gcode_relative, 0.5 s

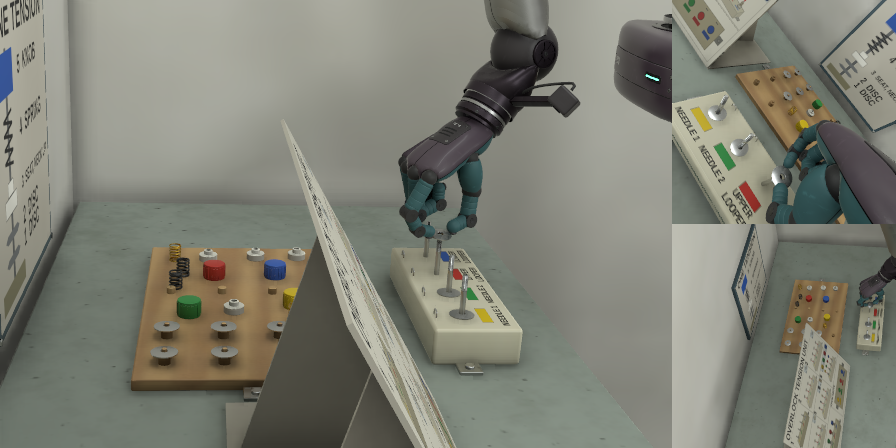R 344 -1 71, 0 0 -100, 86 50 0, 10, tips 18 29 107, 18 64 108, 6 45 63, -10 42 56, -22 42 51. Base. Camera 511 1062 423, -4 -95 -30, -100 3 5

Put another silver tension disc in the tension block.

G91 G1 X-0.2 Y-0.6 Z-9.9 A0.0 B0.0 C0.0 S0.0
